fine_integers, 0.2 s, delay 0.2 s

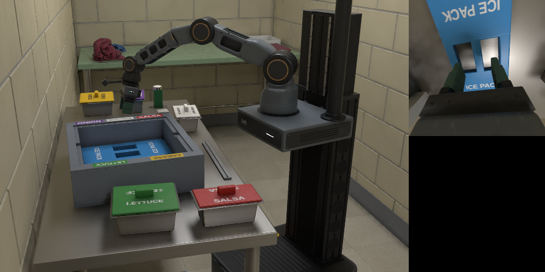R 517 -437 83, 24 -4 -97, -15 -99 0, 54. Base. Camera 1080 1362 639, -43 -83 -34, -89 46 -1
51666,-43723,8286,30912,-2358,3823,5375,0,0,0

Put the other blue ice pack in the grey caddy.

52937,-44035,2899,30898,-2472,3814,5375,6,0,-6
